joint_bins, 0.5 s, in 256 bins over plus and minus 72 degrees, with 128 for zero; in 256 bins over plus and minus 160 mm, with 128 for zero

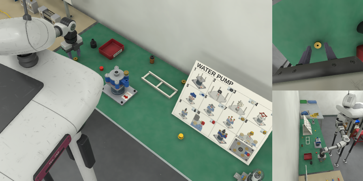R joints -78 85 98 83 94 82 105, 703 347 34, -1 0 -100, 94 -34 -1, 42. Torso joints 664. Base. Camera -206 -543 1250, 55 30 -78, 47 -88 -1

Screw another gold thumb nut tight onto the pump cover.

128 126 130 127 129 126 128 98 128 128 128 128
